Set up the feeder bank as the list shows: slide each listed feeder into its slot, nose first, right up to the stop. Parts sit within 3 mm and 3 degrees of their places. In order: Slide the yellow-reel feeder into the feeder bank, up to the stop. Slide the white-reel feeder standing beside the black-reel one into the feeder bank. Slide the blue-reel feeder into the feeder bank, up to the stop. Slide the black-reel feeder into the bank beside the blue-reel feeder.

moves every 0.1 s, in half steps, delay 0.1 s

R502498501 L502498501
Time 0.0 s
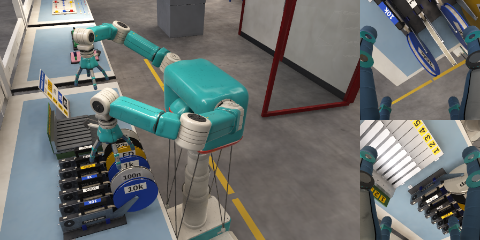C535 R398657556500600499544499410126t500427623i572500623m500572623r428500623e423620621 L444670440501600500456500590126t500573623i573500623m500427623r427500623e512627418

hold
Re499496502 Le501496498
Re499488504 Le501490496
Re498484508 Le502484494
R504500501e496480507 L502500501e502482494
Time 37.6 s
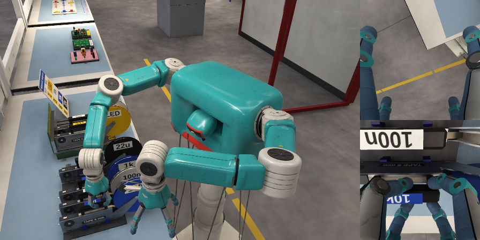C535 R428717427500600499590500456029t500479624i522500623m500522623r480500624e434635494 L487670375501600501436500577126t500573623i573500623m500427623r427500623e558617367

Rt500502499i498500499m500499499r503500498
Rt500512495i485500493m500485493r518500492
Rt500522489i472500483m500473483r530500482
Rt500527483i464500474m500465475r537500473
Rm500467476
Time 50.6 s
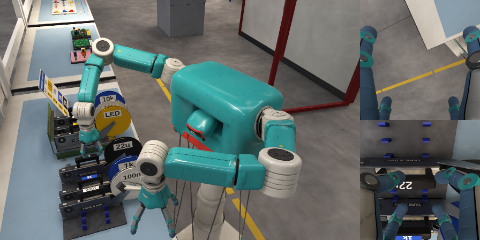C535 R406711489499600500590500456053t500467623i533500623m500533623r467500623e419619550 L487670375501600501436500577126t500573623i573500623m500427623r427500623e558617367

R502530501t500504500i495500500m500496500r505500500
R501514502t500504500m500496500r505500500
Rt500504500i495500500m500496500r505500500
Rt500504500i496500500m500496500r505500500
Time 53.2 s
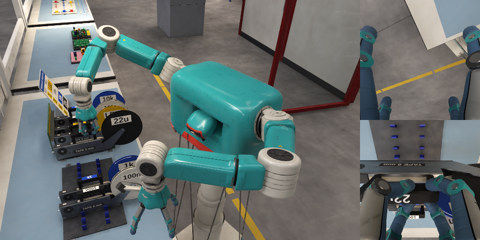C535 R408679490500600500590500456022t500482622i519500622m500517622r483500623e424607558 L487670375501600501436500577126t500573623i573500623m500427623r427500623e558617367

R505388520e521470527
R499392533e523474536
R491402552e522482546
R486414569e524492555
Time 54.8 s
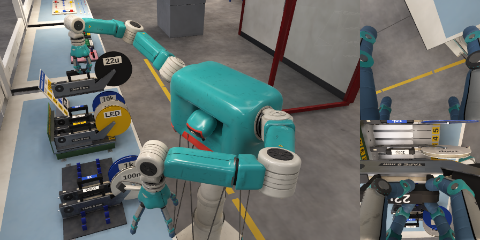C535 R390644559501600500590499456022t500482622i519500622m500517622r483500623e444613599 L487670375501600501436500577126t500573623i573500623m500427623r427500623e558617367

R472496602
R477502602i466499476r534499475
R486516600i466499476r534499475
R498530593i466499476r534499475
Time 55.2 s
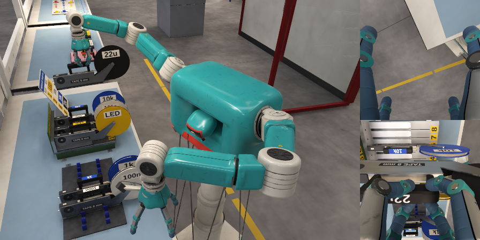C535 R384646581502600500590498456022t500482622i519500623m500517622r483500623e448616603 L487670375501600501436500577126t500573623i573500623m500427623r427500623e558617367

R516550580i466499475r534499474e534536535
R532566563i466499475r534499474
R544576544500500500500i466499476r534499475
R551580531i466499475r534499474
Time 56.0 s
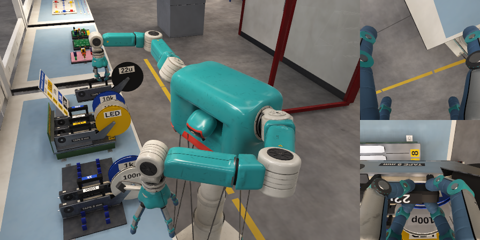C535 R400679603502600500590499456022t500482622i519500623m500517622r483500623e468630617 L487670375501600501436500577126t500573623i573500623m500427623r427500623e558617367

R551574517i466498476r534498475e541476510
R546566515i466498476r534498475e530462503
R538548513i466498475r534498474e517468499
R527528508i466498475r534498474e509478498
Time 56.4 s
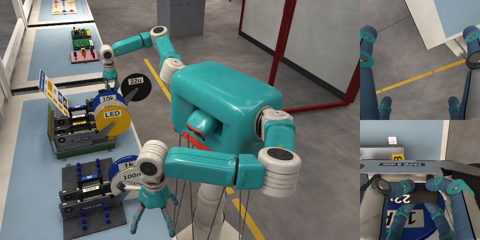C535 R410697606502600501590499455022t500482622i519500623m500517622r483500623e477625620 L487670375501600501436500577126t500573623i573500623m500427623r427500623e558617367

R513508504i466498475r534498474e502488499
Ri466498476m501468477r534498475
Ri466498475m501468477r534498474
Ri466498475r534498474
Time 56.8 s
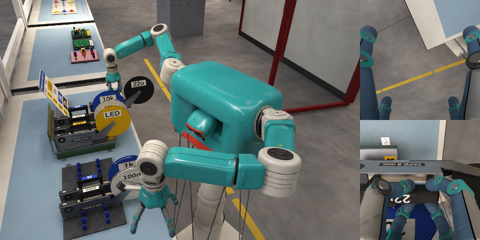C535 R412700607502600500590499456022t500482622i519500623m500517622r483500623e478622619 L487670375501600501436500577126t500573623i573500623m500427623r427500623e558617367

R500494500i466498475r534498474
R498502499498498499500i466498475r534498474
R495512496i466498475r534498474e483490493
R491516495498500501500i466498475r534498474e476486491
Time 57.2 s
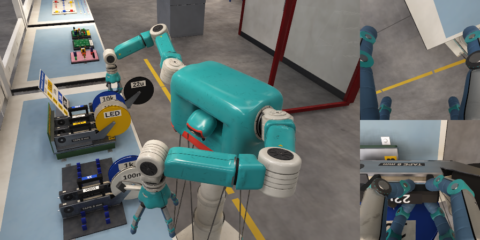C535 R412702607502600500590498456022t500482622i519500623m500517622r483500623e478622619 L487670375501600501436500577126t500573623i573500623m500427623r427500623e558617367

R487514494i466498475r534498474e472482488
R483508493i466498475r534498474e470486487
R481502493i466498475m501468476r534498474e470496489
R478496491i466498475m501468476r534498474e472498490
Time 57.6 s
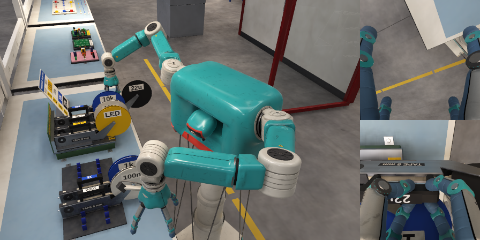C535 R408706605501600499590498456022t500482622i519500623m500517622r483500623e472619617 L487670375501600501436500577126t500573623i573500623m500427623r427500623e558617367

R472494488i466498475m501468476r534498474e470500489
R467494486i466498475m501468476r534498474
R461494484499500502500i466498475m501468476r534498474
R453496482i466498475m501468476r534498474
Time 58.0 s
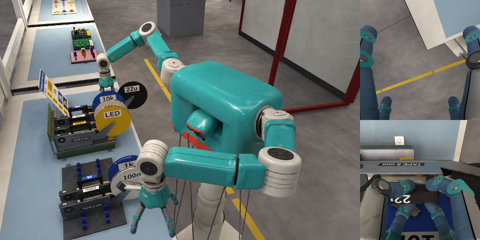C535 R401706603501600499590498456022t500482622i519500623m500517622r483500623e465619614 L487670375501600501436500577126t500573623i573500623m500427623r427500623e558617367

R443496479499500502500i466498475m501468476r534498474
R434496475i466498475m501468476r534498474
R427496473499500502500i466498475m501468476r534498474
R423498471i466498475m501468476r534498474
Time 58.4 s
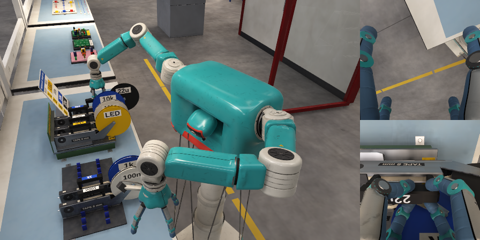C535 R389706598500600498590499456022t500482622i519500622m500517622r483500623e454619608 L487670375501600501436500577126t500573623i573500623m500427623r427500623e558617367

R426500474i466498475m501468476r534498474
R438498478i466498475m501468476r534498474
R449500481i466498475m501468476r534498474
R462500487i466498475m501468476r534498474
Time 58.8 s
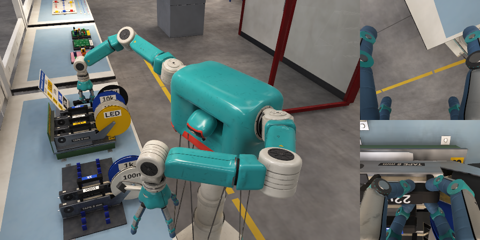C535 R374706593500600498590499456022t500482622i519500622m500517622r483500623e440620598 L487670375501600501436500577126t500573623i573500623m500427623r427500623e558617367

R474500490i466498475m501468476r534498474
R479500492i466497475m501468476r534498474
R483500495i466497475m501468476r534497474
R488500497i466497475m501468476r534497474
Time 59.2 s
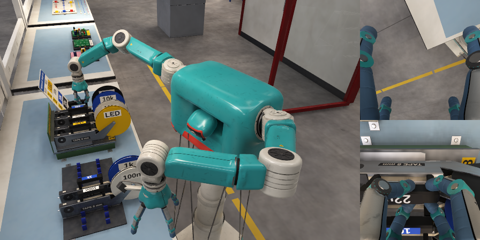C535 R369706591500600498590499456022t500482622i519500622m500517622r483500623e434622592 L487670375501600501436500577126t500573623i573500623m500427623r427500623e558617367

Ri466497475m501468476r534497474
Ri466497475m501468476r534497474
Ri466497475m501468476r534497474
R495504496t500518490i473498483m501474484r527498483
R496504499t500506498i490499496m500490496r510499496
R498504499t500499500i501500500m500501500r499500500
Rt500498500i502500500m500502500r498500500
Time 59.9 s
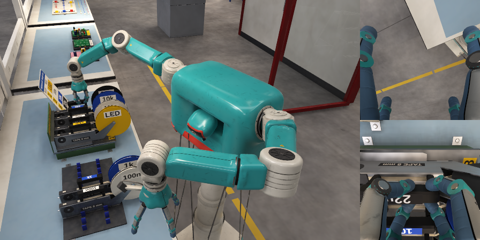C535 R368706591499600498590500456023t500481622i519500623m500518622r482500623e433623591 L487670375501600501436500577126t500573623i573500623m500427623r427500623e558617367

Rt500497500i503500500m500503500r497500500
Rt500496500i504500500m500503500r496500500
Rt500487500i512500500m500513500r485500500
Rt500481500i516500500m500516501r482500500
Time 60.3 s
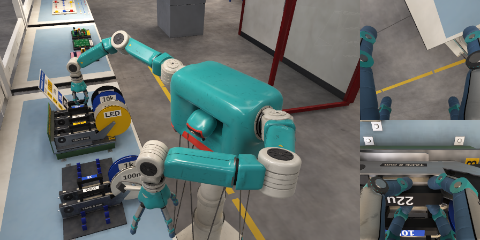C535 R367707591499600498590500456032t500477623i523500623m500522623r478500623e433623591 L487670375501600501436500577126t500573623i573500623m500427623r427500623e558617367

R503496503t500488500i512500500r486500500
R503484503r493500500
R502466501t500501500i502500500m500503500
R502444501
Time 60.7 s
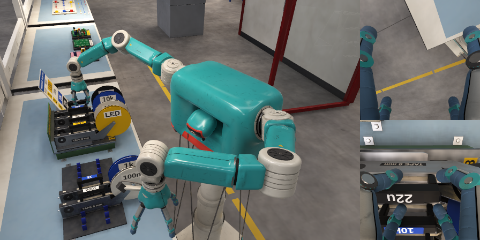C535 R368705591499600498590500456060t500462623i537500623m500536623r463500623e434623592 L487670375501600501436500577126t500573623i573500623m500427623r427500623e558617367

R503424503
R509410505
R515404506
R517408507
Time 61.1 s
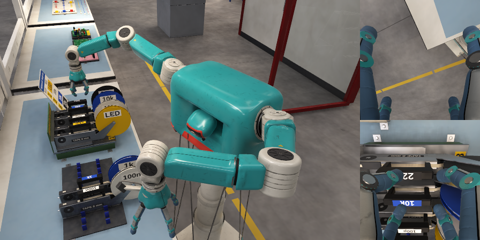C535 R369689591499600498590500456060t500463623i537500623m500537623r463500623e439619596 L487670375501600501436500577126t500573623i573500623m500427623r427500623e558617367

R517418507
R515438506
R511458505
R506478502
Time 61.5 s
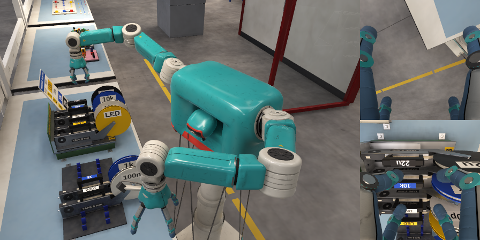C535 R372674593499600498590500456060t500463623i537500623m500537623r463500623e444617600 L487670375501600501436500577126t500573623i573500623m500427623r427500623e558617367

hold
hold
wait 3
R501500502
hold
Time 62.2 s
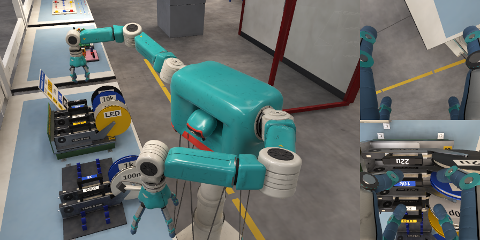C535 R372672593499600498590499456060t500463623i537500623m500537623r463500623e445617601 L487670375501600501436500577126t500573623i573500623m500427623r427500623e558617367

hold
R500498500
hold
hold
hold
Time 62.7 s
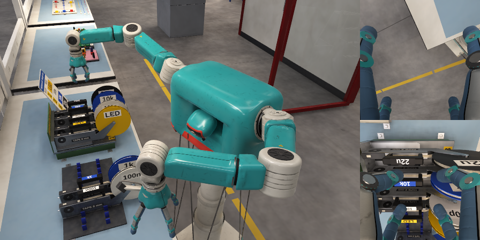C535 R372673593500600498590499456060t500463623i537500623m500537623r463500623e444617601 L487670375501600501436500577126t500573623i573500623m500427623r427500623e558617367

hold
hold
hold
hold
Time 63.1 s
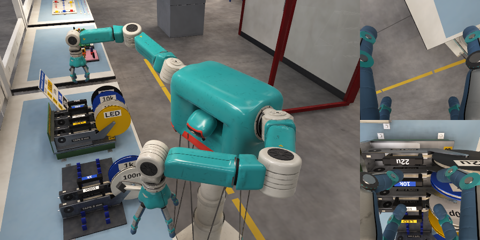C535 R372673593500600498590499456060t500463623i537500623m500537623r463500623e444617601 L487670375501600501436500577126t500573623i573500623m500427623r427500623e558617367

hold
hold
hold
hold
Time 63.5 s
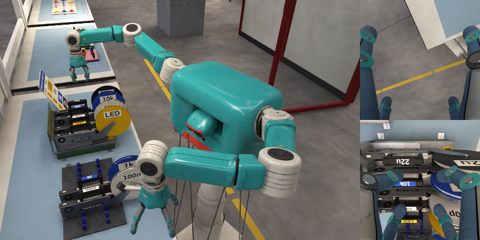C535 R372673593500600498590499456060t500463623i537500623m500537623r463500623e444617601 L487670375501600501436500577126t500573623i573500623m500427623r427500623e558617367

done
